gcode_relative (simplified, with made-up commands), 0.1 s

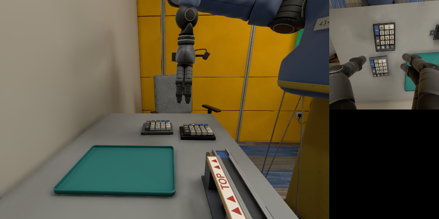R 611 -212 169, 0 0 -100, 49 87 0, 96, tips 0 -60 176, 15 58 178, -15 58 178. Base. Camera 881 320 286, -32 -90 -29, -94 34 -1

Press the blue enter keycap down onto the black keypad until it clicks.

M2
